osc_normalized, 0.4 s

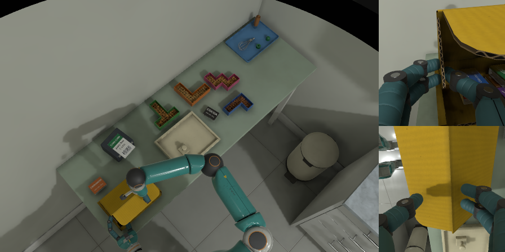R 510 -48 203, 0 1 -100, 100 -2 0, 51, tips 0 -34 145, 12 33 147, -12 34 147. L 523 101 114, 99 -10 -5, -11 -99 -13, 0, tips 0 8 145, 12 -8 146, -12 -7 146. Base. Camera 162 94 1714, 26 -31 -91, -68 -73 5

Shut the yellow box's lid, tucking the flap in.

[-0.007, 0.035, -0.009, -0.029, 0.020, 0.023, 0.19, 0.000, 0.000, 0.000, 0.000, 0.000, 0.000, 0.000, 0.000, 0.000, 0.000, 0.000, 0.000, 0.000, 0.000, 0.000, 1.00, 0.000, 0.000, 0.000, 0.000, 0.000, 0.000, 0.000, 0.000, 0.000, 0.000, 0.000, 0.000]
